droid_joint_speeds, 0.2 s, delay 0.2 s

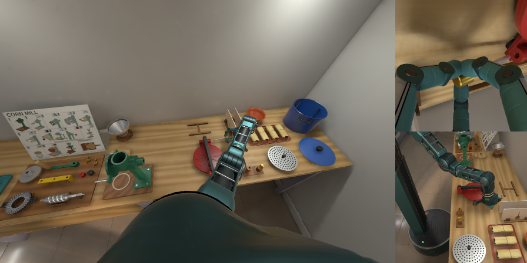R joints 42 45 49 -3 -83 -104, 546 -314 41, 39 42 -82, 29 79 54, 9, tips 0 -6 149, 5 3 150, -23 13 152. Torso joints 712. Base. Camera 104 -17 750, 60 -13 -79, -22 -98 0

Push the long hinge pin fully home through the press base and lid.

[0.02, 0.06, -0.16, 0.09, 0.05, -0.05, 0.80, 0.000, 0.000, 0.000, 0.000, 0.000, 0.000, 0.000, 0.000, 0.000, 0.000, 0.000, 0.000, 0.00]
